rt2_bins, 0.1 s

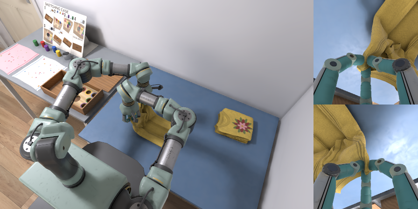R 430 108 108, 2 5 -100, -42 90 4, 3, tips 0 -9 144, 8 5 144, -8 5 144. L 562 106 106, -1 1 -100, -42 -91 0, 3, tips 0 10 143, 10 -4 144, -6 -3 142. Base. Camera -24 -304 1016, 53 30 -79, 50 -86 1

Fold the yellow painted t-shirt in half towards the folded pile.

0 128 120 133 129 127 128 229 128 128 128 128 128 128 128 128 128 128 121 133 127 127 128 234 128 128 128 128 128 128 128 128 128 128 128 128
